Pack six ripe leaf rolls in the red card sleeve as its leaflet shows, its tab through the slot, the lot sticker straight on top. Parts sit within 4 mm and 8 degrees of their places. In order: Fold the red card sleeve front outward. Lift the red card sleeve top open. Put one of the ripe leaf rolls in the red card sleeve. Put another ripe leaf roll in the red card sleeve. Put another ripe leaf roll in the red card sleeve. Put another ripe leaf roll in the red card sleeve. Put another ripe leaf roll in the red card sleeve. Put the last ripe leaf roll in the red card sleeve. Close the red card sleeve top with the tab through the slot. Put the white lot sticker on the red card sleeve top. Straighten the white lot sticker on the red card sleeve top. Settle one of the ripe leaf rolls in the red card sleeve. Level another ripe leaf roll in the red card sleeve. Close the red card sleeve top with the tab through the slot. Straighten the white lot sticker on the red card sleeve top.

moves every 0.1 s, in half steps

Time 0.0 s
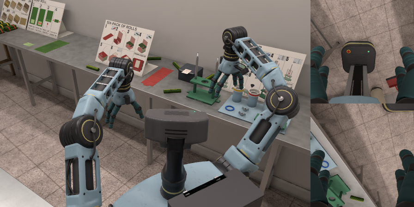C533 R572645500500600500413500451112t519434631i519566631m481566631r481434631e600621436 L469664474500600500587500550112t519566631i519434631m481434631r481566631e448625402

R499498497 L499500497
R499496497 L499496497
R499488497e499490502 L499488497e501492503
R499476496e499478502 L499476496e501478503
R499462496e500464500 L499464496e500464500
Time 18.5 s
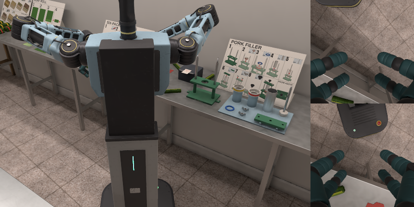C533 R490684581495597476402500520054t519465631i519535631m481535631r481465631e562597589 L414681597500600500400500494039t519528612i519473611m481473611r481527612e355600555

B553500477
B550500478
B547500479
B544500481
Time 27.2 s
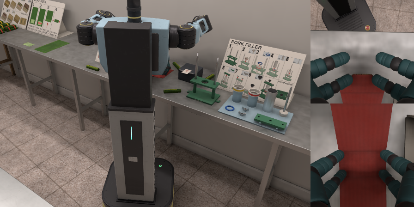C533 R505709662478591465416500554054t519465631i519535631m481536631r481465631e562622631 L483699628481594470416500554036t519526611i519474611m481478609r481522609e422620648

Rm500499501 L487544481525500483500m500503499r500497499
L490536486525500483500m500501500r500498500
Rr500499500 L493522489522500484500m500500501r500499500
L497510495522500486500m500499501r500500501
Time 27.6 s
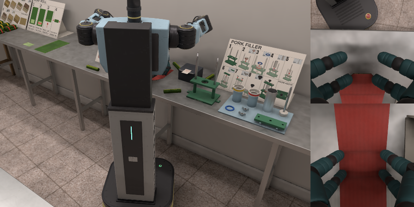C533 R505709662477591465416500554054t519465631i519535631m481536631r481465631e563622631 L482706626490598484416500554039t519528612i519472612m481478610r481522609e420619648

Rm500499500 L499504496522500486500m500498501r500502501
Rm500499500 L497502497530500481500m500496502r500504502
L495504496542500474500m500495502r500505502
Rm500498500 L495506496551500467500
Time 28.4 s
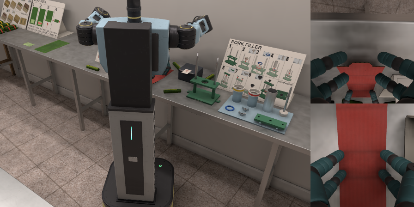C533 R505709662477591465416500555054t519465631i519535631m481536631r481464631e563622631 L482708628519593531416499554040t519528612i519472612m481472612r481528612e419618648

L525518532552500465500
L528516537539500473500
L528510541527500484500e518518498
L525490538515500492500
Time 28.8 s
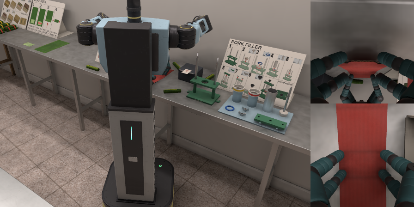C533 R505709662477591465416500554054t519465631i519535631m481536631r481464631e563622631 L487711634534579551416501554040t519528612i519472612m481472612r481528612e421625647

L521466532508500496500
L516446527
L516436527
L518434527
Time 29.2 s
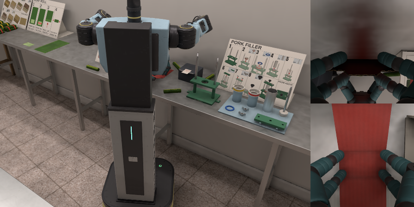C533 R505709662477591465416500554054t519465631i519535631m481536631r481464631e563622631 L490704639535577554416500554040t519528612i519472612m481472612r481528612e421619648

L519436530
L522438535e490450499
L525442538e490452499
L521456532e494462498
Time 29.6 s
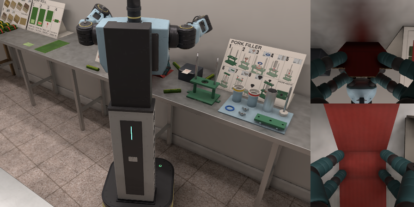C533 R505709662477591465416500554054t519465631i519535631m481536631r481464631e563622631 L494694644535577554416500554040t519528612i519472612m481472612r481528612e419611648

hold
hold
hold
hold
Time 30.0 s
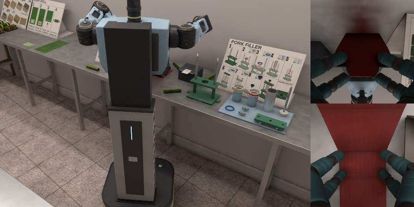C533 R505709662477591465416500554054t519465631i519535631m481536631r481464631e563622631 L495691647535577554416500554040t519528612i519472612m481472612r481528612e419609648

Rm500498500 L487522481
L476546464
L469570454
R497502495 L471578454
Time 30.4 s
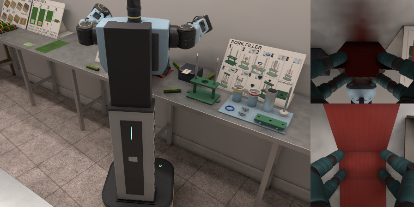C533 R505709661477591465416500554054t519465631i519535631m481536631r481464631e563622631 L493696643535577554416500554040t519528612i519472612m481472612r481528612e419613648

R491488484497500503500 L477580461
R482474471492500506500 L483574469e516554497
R473468455489500509500 L488552479
R467476447484500509500m500501500
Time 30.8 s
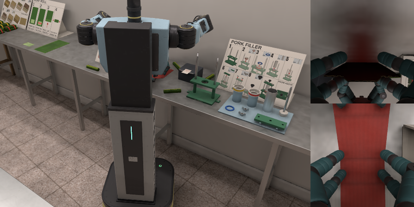C533 R503706658475589462416500554054t519465631i519535631m481534631r481464632e564621631 L490709638535577554416500554040t519528612i519472612m481472612r481528612e422623647

R470494452484500509500
R475512462r500500499
R483522475492500504500
R492526487497500503500 L499498502
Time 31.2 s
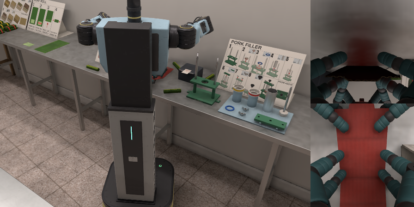C533 R498706651472585456416500554054t519465631i519535631m481535631r481464631e564623630 L489710637535577554416500554040t519528612i519472612m481472612r481528612e422624647

R496520492 L504488508
L511478516
L516472527
Rr500500501 L521474532
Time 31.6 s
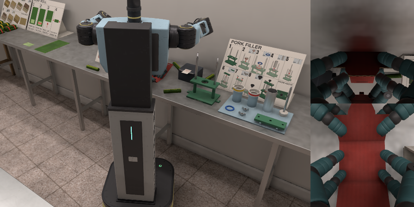C533 R498708651471585456416500555054t519465631i519535631m481535631r481464630e564625630 L491707640535577554416500554040t519528612i519472612m481472612r481528612e422621648

L522480535
L523486537
Rm500501500 L525496538
L523504537t500501501
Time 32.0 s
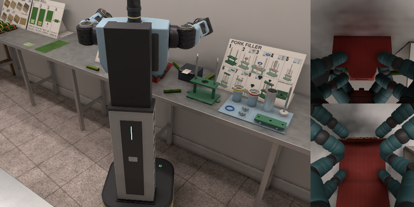C533 R498708651471585456416500554054t519465631i519535631m481535631r481464631e564625630 L494705646535577554416500554040t519528612i519472612m481472612r481528612e422619648

Rm500501501 L519504525
L509500511
L499484497497500501500e497482501
Re497504501 L490468486494502504500i500499501e493466502
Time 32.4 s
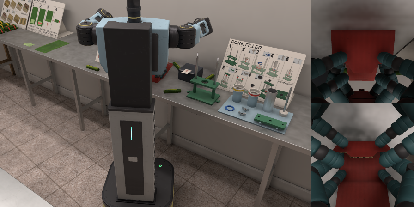C533 R498708651471585456416500555054t518465631i519535631m481535631r481464631e564625630 L496705648534577554416500554040t519528612i519472612m481472612r481528612e422618648

Rm500502500 L483456475489502507500e487456500
Rr500501501 L479452468489500509500e483456501
L484464473490500505500e485468499
L490484486t500499499
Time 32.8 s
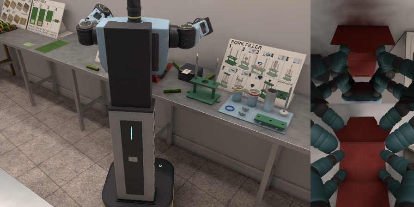C533 R498708651471585456416500554054t519465631i519535631m481536631r481465631e564624630 L494698644532581549416500554041t519529613i519472613m481472612r481528612e420612648

L500506500500500500500
L507526511
L509538516505500497500
R502500501502500501500 L511538518
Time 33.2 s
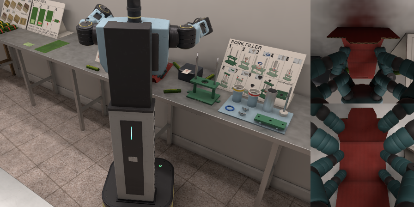C533 R498708651471585455416500554054t519465631i519535631m481536631r481465631e563624630 L494701645532581549416500554040t519528612i519471613m481472612r481528612e421613648

R510470514508500496500 L507528511
R521436532518500489500e513442498 L504516506503500499500
R533412553530500481500m500499500r500500499 L502516501
R541408565541500474500m500499500 L500522500
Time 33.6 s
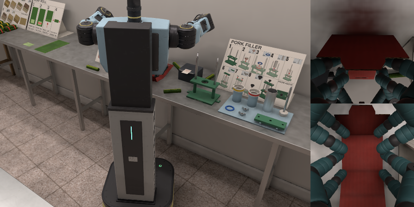C533 R501701655476589462416500554055t519464631i519536631m481536631r481465632e565617630 L496705647532580550416500554040t519528612i519471613m481472612r481528612e422617648

R550424576548500470500 L498530499
R557440587551500467500 L498532499
R561454594554500465500e491438495 L500532500
R560464592552500465500e486448497 L501530498
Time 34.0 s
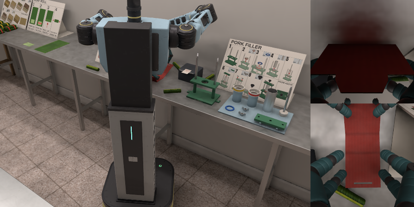C533 R510690669492599489416500554055t519464631i519536631m481536631r481465631e567605628 L496710647532580551416500554040t519528612i519471613m481472612r481528612e423621648

R543474567539500473500e485462499 L500522500
Re489480501
hold
hold
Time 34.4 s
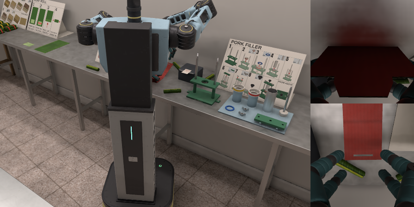C533 R516687678503600505416500554055t519464631i519536631m481536631r481465631e565600628 L496712648533580550416500554039t519528612i519472612m481472612r481528612e423622647

Lt500501501
hold
R498500499
R499504502499500502500
R505522510491500508500
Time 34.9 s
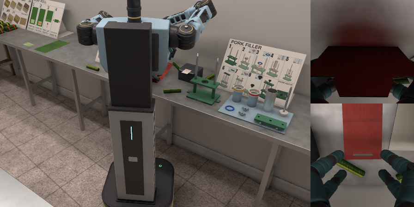C533 R516688679503600505416500554055t519464631i519536631m481536631r481465631e565600628 L496712648532580550416500554040t519528612i519472612m481472612r481528612e423622647

R512540521484500511500
R514554522481500513500
R509560516486500510500
R504560508492500506500
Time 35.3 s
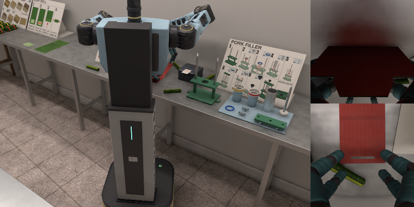C533 R518696681497600495416500554055t519464631i519536631m481536631r481465631e564608630 L496712648532580550416500554039t519528612i519472612m481472612r481528612e423622647

R500552500 Lt500502501i500499501
R492526487497500501500e492512506
R484494473495500503500e500494500
R476464464494500504500e508476494 Lt500502502
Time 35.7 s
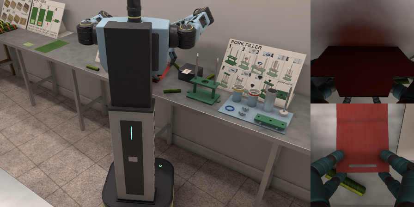C533 R517700680496600493416500554055t519464631i519536631m481536631r481465631e563611631 L496712648532580550416500554040t519528612i519472612m481472612r481528612e424622647

R472446457492500504500r500499500e514470490
R468436451492500506500e515464488
R464434444487500508500
R458438437481500513500
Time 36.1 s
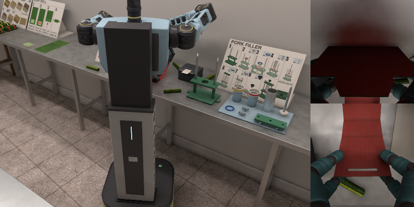C533 R512690672492599488416500554055t519464631i519536631m481536631r481464631e566606629 L496712647532580550416500554040t519528612i519472612m481472612r481528612e424622647

R456444430476500515500r500500501 Li500498502
R453454427473500516500
R452462425473498516500
R452476425479500512500e503500499
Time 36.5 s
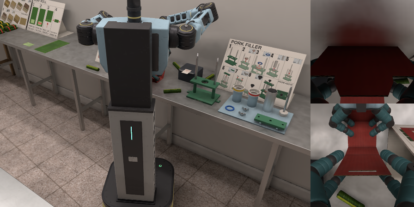C533 R504683660484596475416500554055t519464631i519536631m481536631r481464632e568604627 L496711647532580550416500554040t519528612i519472612m481472612r481528612e424622647

R453486427487500508500e501494498 Lt500503502
R454494430r500500499e496490501
R462498438
R487500481
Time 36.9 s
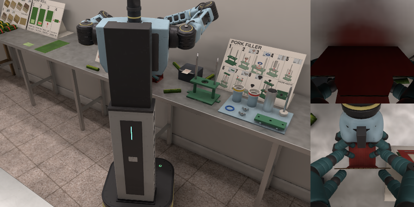C533 R497682649482594472416500554055t519464631i519536631m481536631r481465631e568603627 L496711647532580550416500554040t519528612i519472612m481472612r481528612e424622647

R518500527
R543502567503500497500
R553510581508500494500
R552520583517500487500e490500505
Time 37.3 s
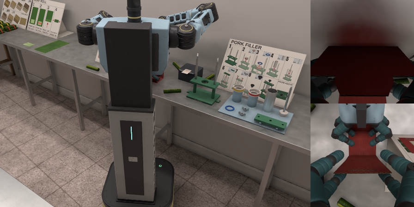C533 R503682659483595474416500554055t519464631i519536631m481536631r481464631e568605627 L496711647532580550416500554040t519528612i519472612m481472612r481528612e424622647

R551530581525500483500e487498506
R550540578529500482500e485496508
R545538572527500482500t500494500i500506500m500506500r500494500e487502506 L496502499498500499500i500497502
R533490551522500486500t500482500i500518500m500518500r500482500e494484500 L495470496490500505500t500503501e494464500
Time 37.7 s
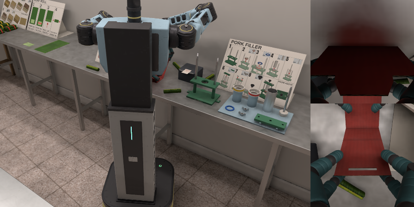C533 R512689672492599487416500554061t519461631i519538631m481538631r481462631e566605628 L496711647532581550416500554040t519528613i519472613m481472612r481528612e424622647

R519440530t500472500i500529500m500529500r500471500e503468492 L494434494482500511500e487430500
R509428511t500479500r500476500 L493412489473500516500t500501500i500499500
R502452501t500487499i500515499m500515499 L491412482468500521500t500499499i500501499
R499480497 L490420480462500525500i500502498
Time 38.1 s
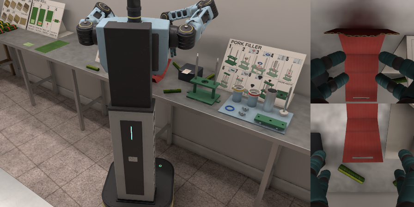C533 R513679674494599491416500554112t519435631i519565631m481565631r481435631e567600627 L494699646524590538416500554042t519529613i519471613m481472612r481528612e421610648

Rt500498500r500498500 L490430480459500526500t500499499
L493450483468500521500
L496472488
hold
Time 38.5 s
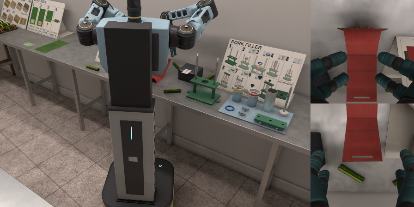C533 R513679675494599491416500554112t519434631i519566631m481566631r481434631e567600627 L493692643514596523416500554040t519528612i519472612m481472612r481528612e420603647

hold
hold
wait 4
R496500499
hold
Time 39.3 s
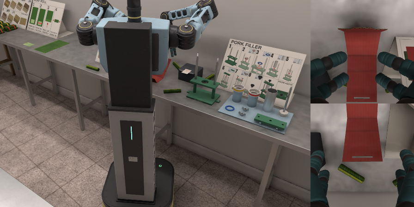C533 R513679675494599491416500554112t519434631i519566631m481566631r481434631e567600627 L493692643514597522416500554040t519528612i519472612m481472612r481528612e420603647

hold
R499498497
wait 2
Lt500502502i500498502m500498502r500502502
Lt500510511i500490511m500490511r500510511
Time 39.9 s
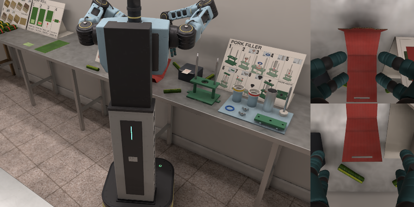C533 R513679675494599491416500554112t519434631i519566631m481566631r481434631e567600627 L493692643514597522416500554043t519530614i519471613m481471614r481529613e420603647

Lt500523518i500476518m500476518r500524518
Lt500530515i500468516m500468516r500532516
Lt500524508i500473509m500474509r500527509
Li500483502m500483502r500517502
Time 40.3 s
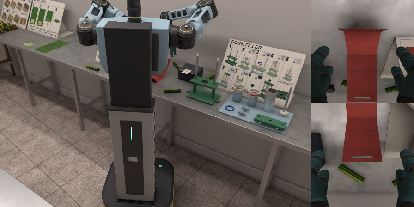C533 R513679675494599491416500554112t519434631i519566631m481566631r481434631e567600627 L493692643514597522416500554108t519562632i519438631m481439632r481562631e420603647

Lt500506500
Lt500503499
hold
R510508508500512500500
R532524524499534502500
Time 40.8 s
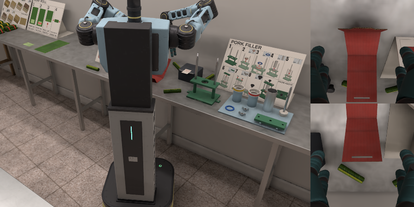C533 R513679675494599491417500555112t519434631i519566631m481566631r481434631e567600627 L493692643514597522416500554112t519566631i519434631m481433631r481566631e420603647

R554540539497556501500
R567548550497570503500
R573552552497574503500e508530501
R573552552499574504500
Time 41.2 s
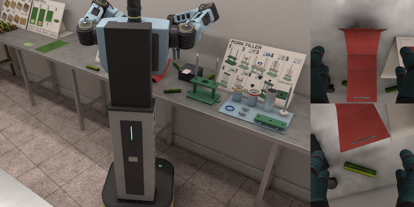C533 R523687682490599492440500580112t519434631i519566631m481566631r481434631e569605627 L493692643514597522416500554112t519566631i519434631m481433631r481566631e420603647

R559542543499562502500
R537526527502540501500
hold
hold
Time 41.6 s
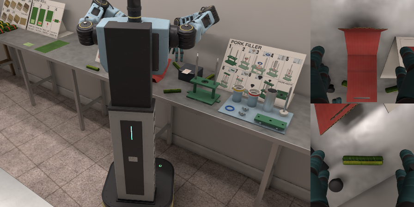C533 R531692688487599494464500593112t519434631i519566631m481566631r481434631e570608627 L493692643514597522416500554112t519566631i519434631m481433631r481566631e420602647

hold
hold
R499498497500500500500
R499506497
R499538497
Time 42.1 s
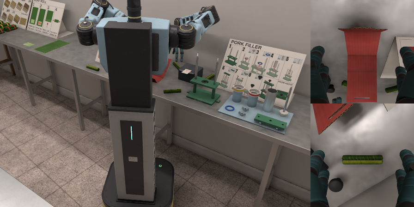C533 R531692688487599495464500593112t519434631i519566631m481566631r481434631e570609627 L493692643514597522416500554112t519566631i519434631m481433631r481566631e420603647

R498576499500502500500
R498592499
R496586499t500506500i500494500m500494500r500506500
R499560497t500508502i500493502m500493502r500507502
